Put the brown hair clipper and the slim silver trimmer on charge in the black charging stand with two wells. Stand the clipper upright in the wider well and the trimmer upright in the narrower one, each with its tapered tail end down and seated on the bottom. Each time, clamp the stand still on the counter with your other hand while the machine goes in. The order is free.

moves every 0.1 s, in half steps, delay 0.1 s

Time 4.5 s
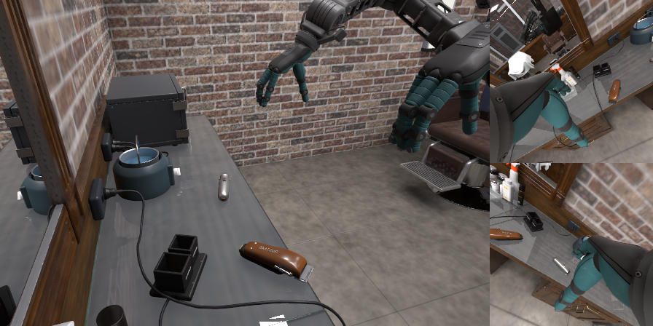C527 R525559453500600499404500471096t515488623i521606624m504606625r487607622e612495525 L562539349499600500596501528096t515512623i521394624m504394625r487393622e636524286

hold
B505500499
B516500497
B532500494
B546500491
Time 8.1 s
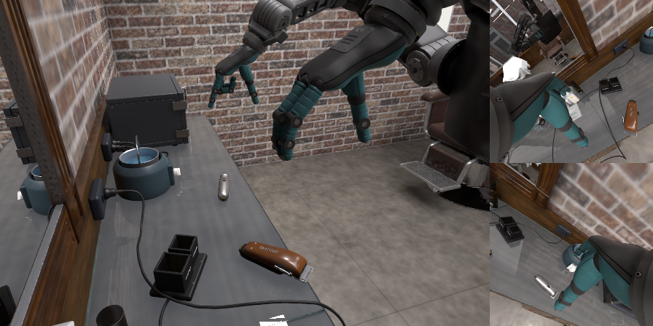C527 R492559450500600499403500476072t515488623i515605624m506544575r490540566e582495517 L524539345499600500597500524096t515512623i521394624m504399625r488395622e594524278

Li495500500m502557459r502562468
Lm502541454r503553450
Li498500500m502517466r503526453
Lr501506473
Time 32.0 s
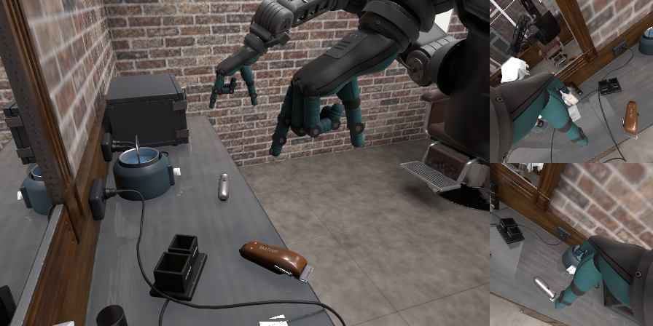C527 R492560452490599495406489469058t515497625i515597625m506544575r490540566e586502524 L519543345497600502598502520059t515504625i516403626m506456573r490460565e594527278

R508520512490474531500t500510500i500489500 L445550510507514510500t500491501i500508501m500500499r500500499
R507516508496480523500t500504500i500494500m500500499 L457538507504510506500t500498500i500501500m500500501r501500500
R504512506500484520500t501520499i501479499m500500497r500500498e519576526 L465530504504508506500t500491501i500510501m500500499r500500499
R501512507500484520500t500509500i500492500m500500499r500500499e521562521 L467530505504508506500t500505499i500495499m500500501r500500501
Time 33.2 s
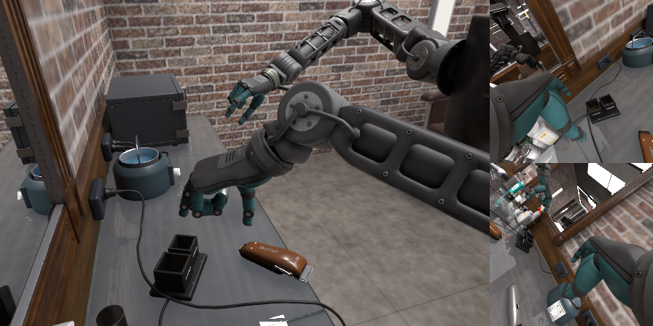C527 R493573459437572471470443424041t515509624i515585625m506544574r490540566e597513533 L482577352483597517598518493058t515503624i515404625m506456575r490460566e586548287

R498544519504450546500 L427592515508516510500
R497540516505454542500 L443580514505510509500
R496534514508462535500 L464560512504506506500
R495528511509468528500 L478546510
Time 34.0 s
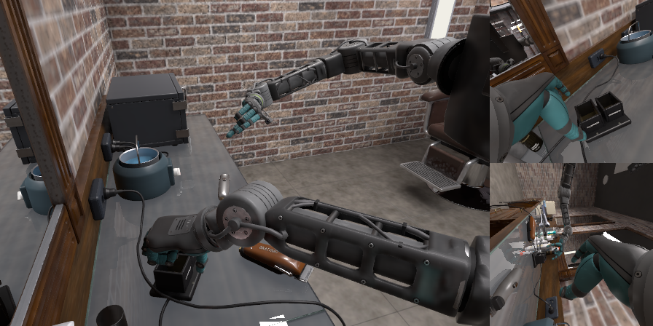C527 R491586465435543438544456422041t515509624i515585625m506544574r490540566e593553534 L466601356479595525595526484058t515503624i515403625m506456575r490460566e580559299

R493520506514474517500e477572472 L497508503
R491528509521462521500e454574457
R486534511529450522500e427556443
R482534511536446518500
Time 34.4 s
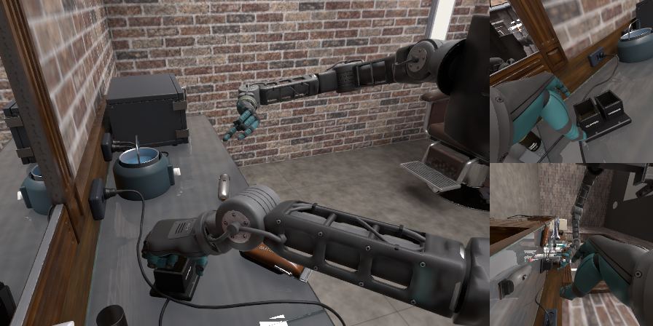C527 R490591467444543430566472430041t515509624i515585625m506544574r490540566e584568525 L466602357479595525595526484058t515503624i515403625m506456575r490460566e580560299

R482532511540444514500
R482530510543446506500
R484528506543448502500 L502500501500502500500
R483530499540456498500
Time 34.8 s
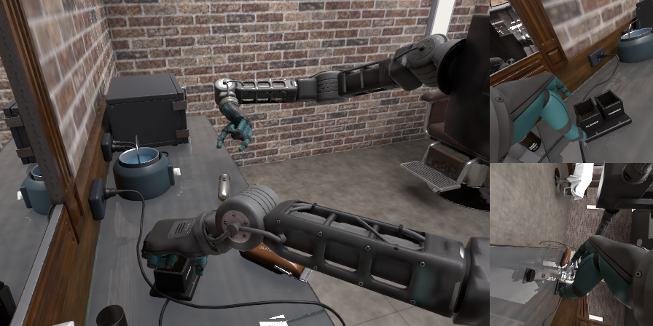C527 R487600469472563427592496461041t515509624i515585625m506544574r490540566e564567511 L466602357479595525595526484058t515503624i515403625m506456575r490460566e580560299

R484532491537464497500e435470440
R489536482526476496500e454472455
R492536479514486498500e475484469
R496530480
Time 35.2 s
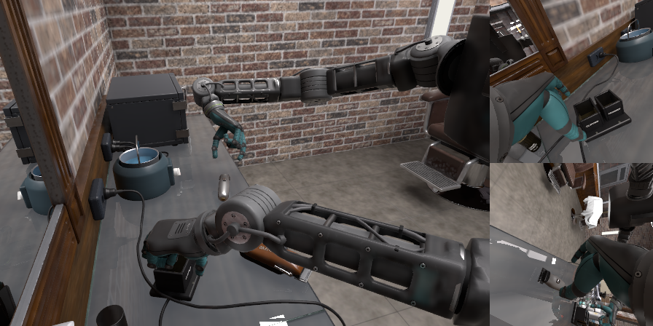C527 R485607466486575436598499479041t515509624i515585625m506544574r490540566e553562500 L465602357479595525595526483058t515503624i515403625m506456575r490460566e580560299

R498520486
R499510493502500501500
hold
hold
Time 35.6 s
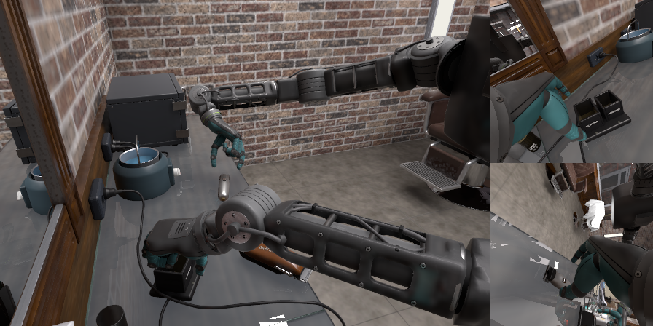C527 R485610463487577437598500480041t515509624i515585625m506544574r490540566e553563499 L466602357479595525595526483058t515503624i515403625m506456575r490460566e580560299

L498502499
R500506496 L497508503
R496512489t500502500i500499500 L493518506t500498500i500502500
R496520480t500507500i500495500m500500499r500500499 L489530510t500492501i501509501m500500499r500500499e494504519
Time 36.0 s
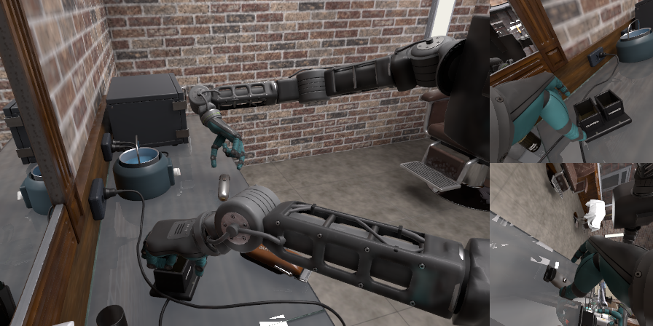C527 R485611463487577437598500480041t515509624i515585625m506544574r490540566e552563498 L465603357479595525595526483058t515503624i515403625m506456575r490460566e579561301

R495528473t500505500m500499500r500500501 L486540511t500495500i500505500r500499500
R494534471t500501500i500499500r500500501 L488540512t500494501i500507501r500500499
R494534471t501508499i501492499m500500499r500500499 L491538509t500485500i500515500m500500497r500500498
R495526478t500501500i500498500m500500501r500500499 L495524506t500500499i500499500m500500501r500501500
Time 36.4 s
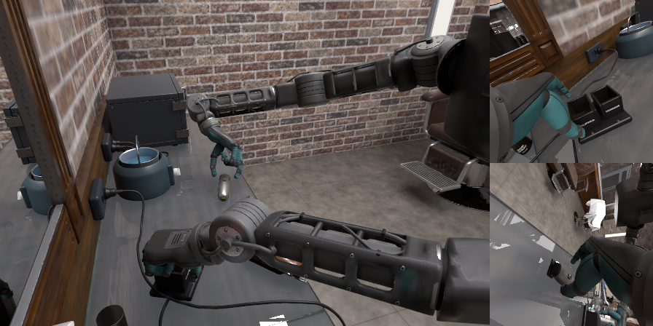C527 R483618456487577437598500480033t515514624i515581625m506543574r490540566e550565493 L462612360479595525595526483044t515494625i515414626m506456573r490460565e578563306

R497520483t501509499i501490499m500500499 L497514503t500503499m500500501r500500501
R497514488t500497500i500502500m500500501r500500501 Lt500508499
hold
R499502497 Lt500501500
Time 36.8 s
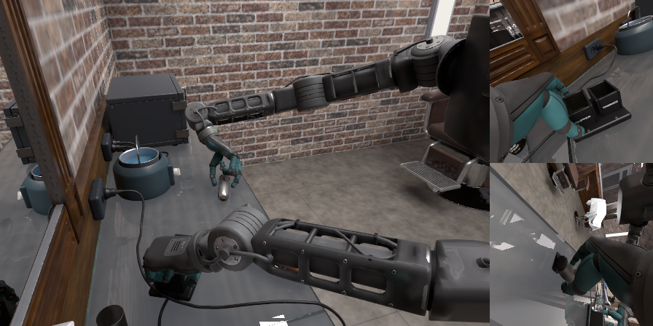C527 R483621454487577437598500480027t515518624i516576625m506543574r490540566e549566490 L462614360479595525595526483049t515497624i515409625m506456574r490460566e577564307

hold
Rt500505500i500496500 Lt500494500i500505500
hold
Ri500496500 Lt500494500
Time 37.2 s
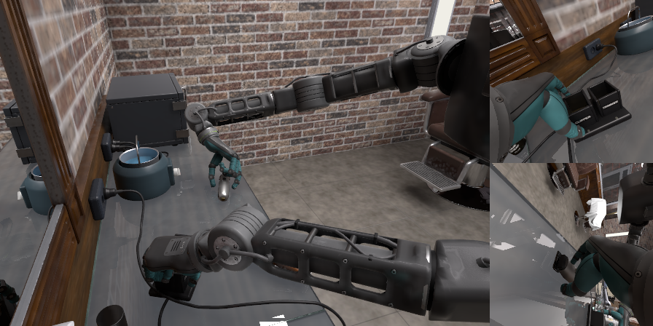C527 R483621454487577437598500480026t515519624i515575625m506543574r490540566e549566490 L462614360479595525595526483043t515493624i515413625m506456574r490460566e577564307

Rt500504500i500496500 Lt500495500i500505500
Ri500496500 Lt500495500i500505500
Rt500503500 Lt499500500i500505500
Rt500503500i500496500 Lt500501500i500505500
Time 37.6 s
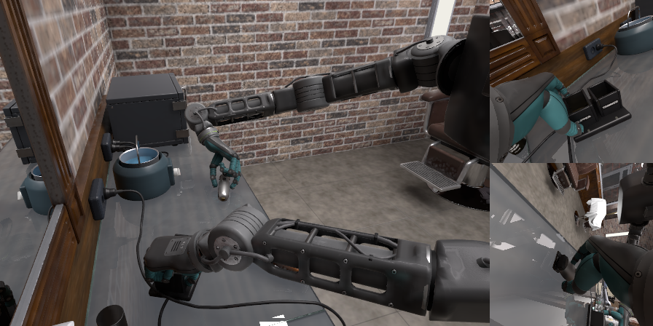C527 R483621454487577437598500480021t515522624i516572625m506543574r490540566e549566490 L462614360479595525595526483039t515491624i515418625m506456574r490460566e578564307

R499500502t500503500 Li500505500
Rt500503500i500496500 Lt500499500i500501500
Rt500503500i500499500 Lt500488500i501510499m500500499r500500499
Rt500503499i500497499 Lt501476497i502520496m500500497r500500497
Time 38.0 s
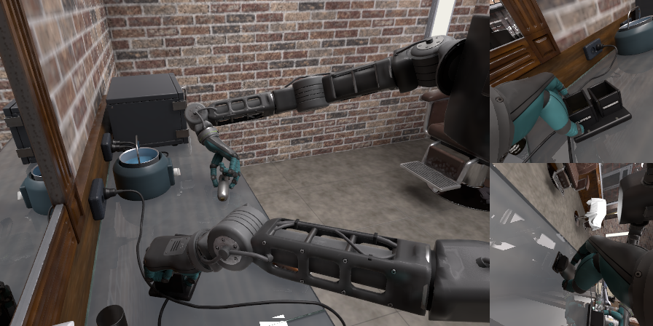C527 R483621454487577437598500480018t515524624i516570625m506543574r490540566e549566490 L462614360479595525595526483038t515491624i515420625m506456574r490460566e577564307

Rt501514497i501486497m500500498r500500497 Lt502469495i503528493
Rt502524493i503476493m500500497 Lt502471495m500500497r500500497
Rt502526492i503474491m500500497r500500497 Lt502470494i504530492m500500497r500500497
Rt502527491i504473490m500500497r500500497 Li504529493m500500497
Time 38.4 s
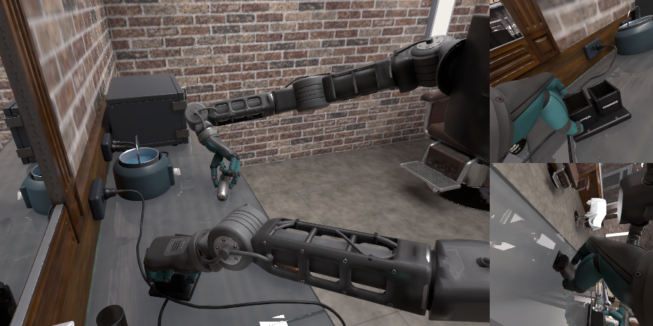C527 R483621454487577437598500480015t515526624i515568625m506543572r490540563e549566490 L462614360479595525595525483035t515489624i515422625m506456570r490460562e577564307

Rm500500497r500500497 Lm500500497r500500497
Rm500500497 Lm500500497r500500497
Rm500500497r500500497
R500500500 Lm500500497r500499497
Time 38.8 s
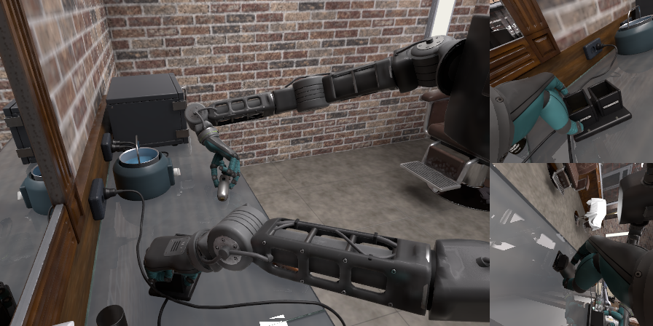C527 R483621454487577437598500480014t515526624i517568625m506543568r490540560e549566490 L462614360479595525595525483035t516489624i516421625m506456566r490460558e577564307

R500496500m500500497r500501497
R500488500 L500502500
R498474499m500500497r500501498 Lm500499498r500499499
R498458499499498502500
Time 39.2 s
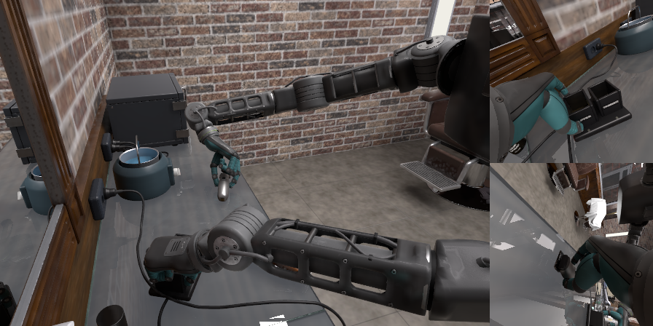C527 R483618453487577437598500480014t515526624i517568625m506543564r490541557e550565491 L462614360479595525595525483035t516489624i517421625m506456564r490458556e577564307

R497450492500492509500 L500504500
R498450481502484516500m500501499r500501499
R493456468502474525500
R489462456501462536500
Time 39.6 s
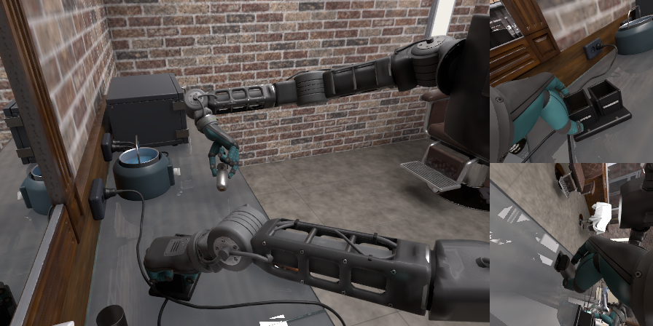C527 R482609450486576436599511491015t515526624i517568625m506544563r490542556e550562494 L462614360479595525595525483035t516489624i517421625m506455563r490458556e577564307

R488466444502454545500
R488468440504450550500
R485470441505452548500
R486472443504454546500
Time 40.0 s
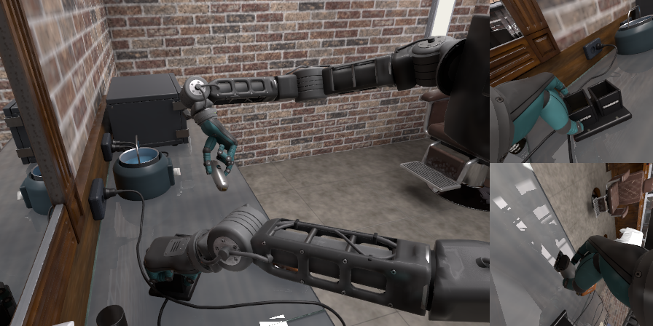C527 R479602437483572433586544525015t515527624i517568625m506544563r490542556e548559493 L462614360479595525595525483035t516489624i517421625m506455563r490458556e577564307

R486472443503454547500
R486474443505452548500
R484474442504450550500t504526491r500501500
R485474441504450550500 Lt503470495i502529493r500499500
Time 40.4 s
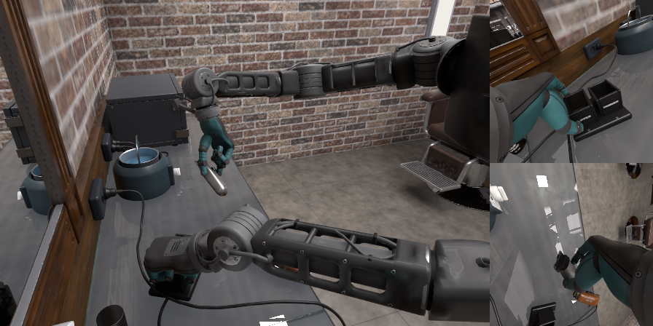C527 R476596425483568428551568552015t515527624i517568625m506544563r490543556e547557492 L462614360479595525595525483036t516489624i517421625m506455563r490458556e577564307

R487476441504450550500
R486476439504450550500
R484478438504450550500
R485480441504450550500
